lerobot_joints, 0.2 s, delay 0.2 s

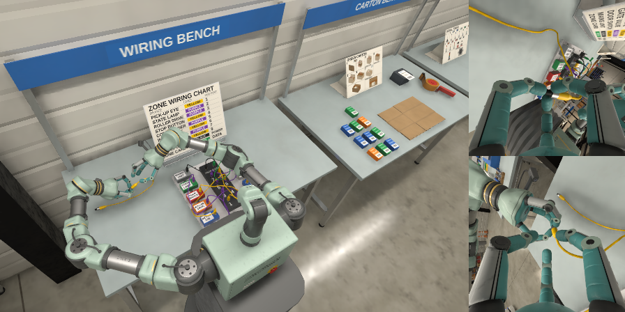R joints 82 0 -64 64 -106 79 -52, 573 200 230, -1 75 -66, -5 -66 -75, 34, tips 0 -25 146, 22 13 147, -21 12 147. L joints 85 50 -87 68 -72 90 -53, 573 249 150, -1 -75 -66, 81 -40 44, 11, tips 0 15 132, 8 -5 130, -13 -8 132. Torso joints 370. Base. Camera -242 334 1332, 49 -40 -77, -54 -84 9
{"right_j1.pos": 82.2, "right_j2.pos": 0.3, "right_j3.pos": -64.0, "right_j4.pos": 63.7, "right_j5.pos": -106.4, "right_j6.pos": 79.4, "right_j7.pos": -52.4, "right_grip.pos": 24, "right_thumb_x.pos": 0.0, "right_thumb_y.pos": -24.8, "right_thumb_z.pos": 146.2, "right_index_x.pos": 21.8, "right_index_y.pos": 12.6, "right_index_z.pos": 146.6, "right_middle_x.pos": -21.4, "right_middle_y.pos": 12.3, "right_middle_z.pos": 146.7, "left_j1.pos": 84.9, "left_j2.pos": 50.3, "left_j3.pos": -87.3, "left_j4.pos": 68.0, "left_j5.pos": -71.5, "left_j6.pos": 90.1, "left_j7.pos": -53.0, "left_grip.pos": 8, "left_thumb_x.pos": 0.0, "left_thumb_y.pos": 15.4, "left_thumb_z.pos": 132.0, "left_index_x.pos": 8.5, "left_index_y.pos": -4.6, "left_index_z.pos": 129.9, "left_middle_x.pos": -13.4, "left_middle_y.pos": -7.6, "left_middle_z.pos": 131.6, "t1.pos": 370.1, "forward.pos": 0.0, "left.pos": 0.0, "turn_left.pos": 0.0}

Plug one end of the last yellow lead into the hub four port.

{"right_j1.pos": 81.4, "right_j2.pos": -0.3, "right_j3.pos": -63.7, "right_j4.pos": 63.2, "right_j5.pos": -105.9, "right_j6.pos": 78.1, "right_j7.pos": -55.1, "right_grip.pos": 24, "right_thumb_x.pos": 0.0, "right_thumb_y.pos": -24.8, "right_thumb_z.pos": 146.2, "right_index_x.pos": 21.9, "right_index_y.pos": 12.6, "right_index_z.pos": 146.5, "right_middle_x.pos": -21.4, "right_middle_y.pos": 12.5, "right_middle_z.pos": 146.7, "left_j1.pos": 84.9, "left_j2.pos": 50.3, "left_j3.pos": -87.3, "left_j4.pos": 67.9, "left_j5.pos": -71.4, "left_j6.pos": 90.2, "left_j7.pos": -53.1, "left_grip.pos": 0, "left_thumb_x.pos": 0.0, "left_thumb_y.pos": 6.4, "left_thumb_z.pos": 126.0, "left_index_x.pos": 4.6, "left_index_y.pos": -1.8, "left_index_z.pos": 127.1, "left_middle_x.pos": -3.3, "left_middle_y.pos": 2.0, "left_middle_z.pos": 123.2, "t1.pos": 370.1, "forward.pos": 0.1, "left.pos": 0.1, "turn_left.pos": 0.0}
